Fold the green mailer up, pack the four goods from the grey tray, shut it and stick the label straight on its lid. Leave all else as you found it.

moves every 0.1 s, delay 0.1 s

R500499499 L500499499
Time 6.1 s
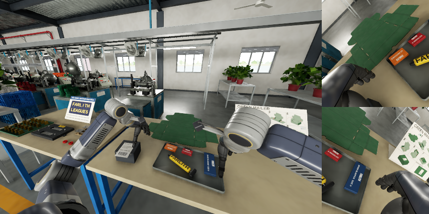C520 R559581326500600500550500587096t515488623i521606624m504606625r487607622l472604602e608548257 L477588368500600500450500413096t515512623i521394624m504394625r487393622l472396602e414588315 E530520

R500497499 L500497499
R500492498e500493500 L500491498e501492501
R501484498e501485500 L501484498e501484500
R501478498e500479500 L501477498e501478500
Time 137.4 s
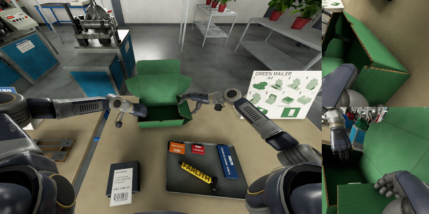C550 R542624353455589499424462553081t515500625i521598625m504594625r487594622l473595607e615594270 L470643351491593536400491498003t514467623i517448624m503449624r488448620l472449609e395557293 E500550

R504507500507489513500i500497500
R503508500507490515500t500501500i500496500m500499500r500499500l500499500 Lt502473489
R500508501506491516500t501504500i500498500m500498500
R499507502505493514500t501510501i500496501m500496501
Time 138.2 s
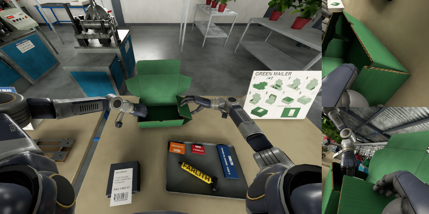C550 R542627353430571499432434533074t515504624i521592626m504593625r487594622l473593608e605605273 L470643351491593536400491498003t514467623i517448624m503449624r488448620l472449609e395557293 E500550

Ri500501500l500501500
R499500499501501499500t500505500i500495500m500495500r500496500l500498501
R498499498505504499500l500497501
R497499497509506499500t500502500i500499500m500499500r500496500e501510482
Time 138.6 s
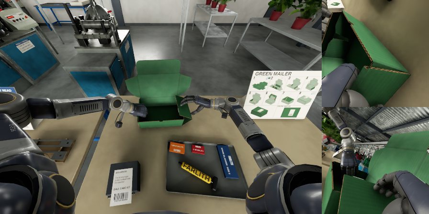C550 R542627353431572501432434533073t515503624i521590625m504592625r488591622l473592608e605605272 L470643351491593536400491498003t514467623i517448624m503449624r488448620l472449609e395557293 E500550

R497499496512508499500t500508500i500497500m500496500
R496498496512508499500t501514500i500493500m500495500r500497500l500498500
R495498496511505500500t501520499i500489500m500493500
R493497497509501501500t500498500i500499500m500498500
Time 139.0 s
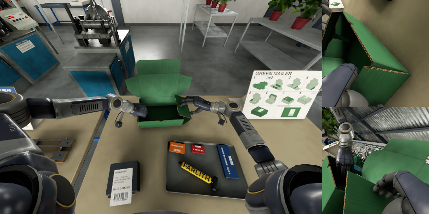C550 R541626353433571521435430529058t515513624i521585625m504587625r488588622l473589609e604611263 L470643351491593536400491498003t514467623i517448624m503449624r488448620l472449609e395557293 E500550

R492497498505496501500t499491500
R492498499502492501500t499488500r500499500
R492499499500491500500t500496500e502490518
R491499499500491499500
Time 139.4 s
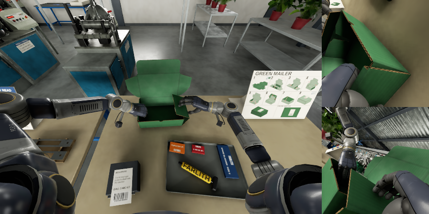C550 R538626352430568521435427520064t515507624i521586625m504586625r488587622l473588609e602613263 L470643351491593536400491498003t514467623i517448624m503449624r488448620l472449609e395557293 E500550

R491500499500490497500t500502500i501500500
R491500499499490496500t501501500r500497500l500497500
R490500500499491495500t501507500i500496500m500498500r500494500l500494500
R490500500499491495500t501508500i500495500
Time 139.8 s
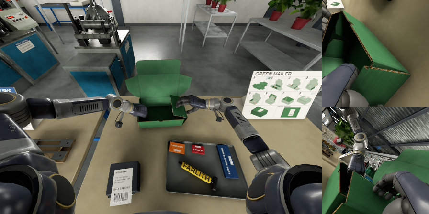C550 R534626352431572510429430510064t515507624i521586625m504586625r488585622l473586609e603608272 L470643351491593536400491498003t514467623i517448624m503449624r488448620l472449609e395557293 E500550

R490501500500491494500
R491501500500493495500t500507500i500496500m500497500r500497500l500498500
R495501500500496497500t500507500i500496500m500497500r500497500l500497500
R497500499500498499500
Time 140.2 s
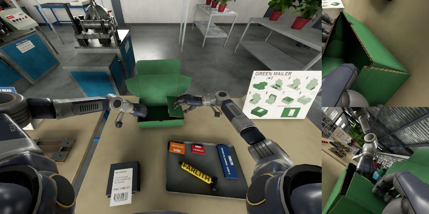C550 R531626352436577502423436502057t516511624i521582625m504583625r488579622l473581609e602603279 L470643351491593536400491498003t514467623i517448624m503449624r488448620l472449609e395557293 E500550

Rt499505500i500499500
Rt499503500
Ri500501500m500500501 Lt501474489i503516492
Rt499502500
R498501499500500499500m500501500
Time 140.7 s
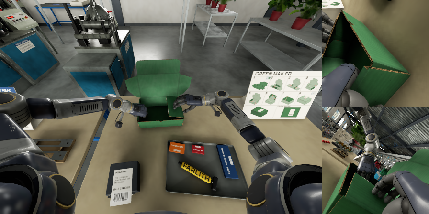C550 R530626352437577501423437501056t516510625i521581625m504582625r488578622l473579609e602602280 L470643351491593536400491498003t513467623i517449624m503449624r488448620l472449609e395557293 E500550

R498503500500498494500i500501500r500501500l500501501
R498505501500497489500t499501500i500499500m500499500l500502500e503485512
R497507501500498487500t500508500i500496500m500497500r500498500l500498500e505483511
R497506500500499486500
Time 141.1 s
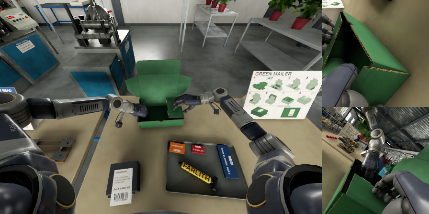C550 R530628352446584500416446499056t515511625i521581625m504582625r488578622l473581609e603599283 L470644351491593536400491498003t513467623i517449624m503449624r488448620l472449609e395557293 E500550

R498506499500500485500t500508499i500496500m500497500r500497500
R498507499500500485500i500495500m500496500r500497500l500497500
R499508499500500485500t500505500i500495500m500495500r500497500
R499508499500500485500t500504500i500495500m500495500l500497500
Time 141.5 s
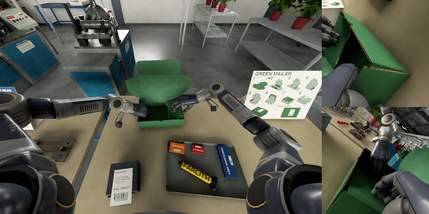C550 R530631352465594499406465499046t515517624i521577625m504579625r488575622l473577609e605593287 L470643351491593536400491498004t513467623i517449624m503449624r488448620l472449609e395557293 E500550

R500508499500500485500t500505500i500495500m500496500l500497500
R501507500500500486500t500505499i500495499m500496499r500498499l500496500e500482511
R502507500500500486500t500505499r500497499l500496500
R503507500501500485500t500504500i500496500m500497500
